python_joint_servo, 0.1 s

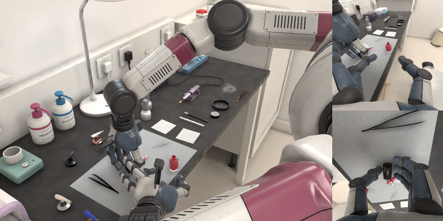R joints 103 -14 46 54 -57 -61 66, 590 69 25, -1 -5 -100, 99 -16 0, 25, tips 0 -21 144, 23 21 146, 0 21 146, -23 21 146. L joints 99 61 40 124 -106 22 69, 441 109 94, 36 -88 -31, -93 -33 -13, 50, tips 0 35 145, 23 -102 129, 0 -33 146, -23 -102 129. Torso joints 181. Camera 141 570 638, 46 -71 -54, -84 -54 0
right.servo_j([1.803, -0.240, 0.808, 0.951, -0.999, -1.061, 1.156])
right.gripper.move(0.025)
right.move_thumb(0.000, -0.021, 0.144)
right.move_index(0.023, 0.021, 0.146)
right.move_middle(0.000, 0.021, 0.146)
right.move_ring(-0.023, 0.021, 0.146)
left.servo_j([1.729, 1.070, 0.699, 2.161, -1.855, 0.379, 1.204])
left.gripper.move(0.050)
left.move_thumb(0.000, 0.035, 0.145)
left.move_index(0.023, -0.102, 0.129)
left.move_middle(0.000, -0.033, 0.146)
left.move_ring(-0.023, -0.102, 0.129)
torso.move(0.181)

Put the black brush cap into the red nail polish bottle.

right.gripper.move(0.018)
right.move_thumb(0.000, -0.018, 0.145)
right.move_index(0.023, 0.016, 0.147)
right.move_middle(0.000, 0.016, 0.147)
right.move_ring(-0.023, 0.016, 0.147)
left.move_index(0.023, -0.103, 0.129)
left.move_middle(0.000, -0.033, 0.147)
left.move_ring(-0.023, -0.103, 0.129)
